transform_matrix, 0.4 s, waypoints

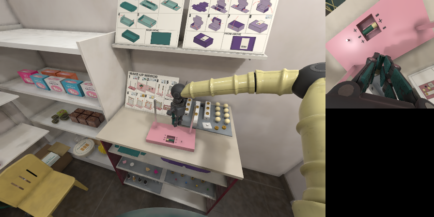R 717 -54 93, 0 -2 -100, 87 50 -1, 13. Base. Camera 136 4 677, 78 4 -63, 5 -100 0
matrix: -0.497 0.868 -0.004 0.717 0.867 0.497 -0.016 -0.054 -0.012 -0.012 -1.000 0.093; gripper: 0.013
base: 0.000 0.000 0.000

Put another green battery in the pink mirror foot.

matrix: -0.135 0.991 -0.002 0.657 0.991 0.135 -0.006 -0.030 -0.006 -0.003 -1.000 0.082; gripper: 0.009
